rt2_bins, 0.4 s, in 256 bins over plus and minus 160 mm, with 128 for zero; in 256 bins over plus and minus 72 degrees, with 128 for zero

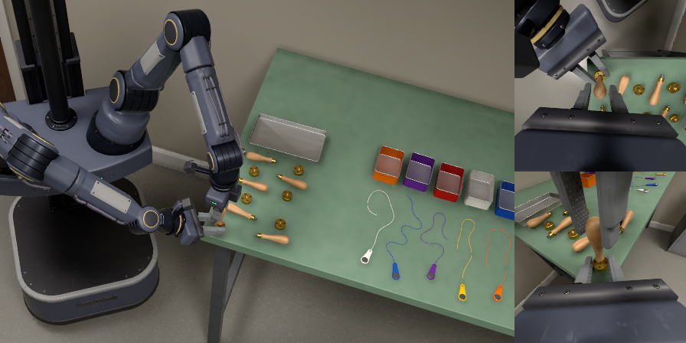R 441 338 18, -2 88 -47, 100 2 0, 29. L 440 343 87, 0 0 -100, -77 63 0, 33. Camera 1443 -24 1693, -55 25 -80, 30 95 9

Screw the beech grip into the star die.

0 128 128 128 128 128 128 255 128 128 128 128 128 213 178
